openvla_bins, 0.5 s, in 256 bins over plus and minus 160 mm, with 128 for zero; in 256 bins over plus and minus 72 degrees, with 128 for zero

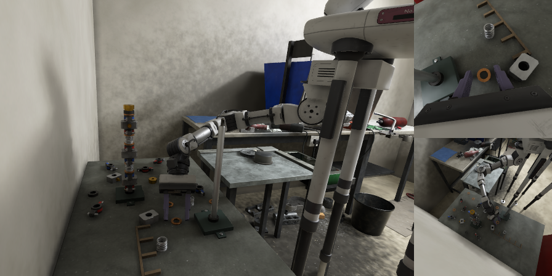R -88 227 658, 3 86 -51, -99 -4 -13, 49. Base. Camera 1167, 8 -97 -25

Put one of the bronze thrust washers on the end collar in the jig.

128 130 127 128 128 128 21 128 128 128
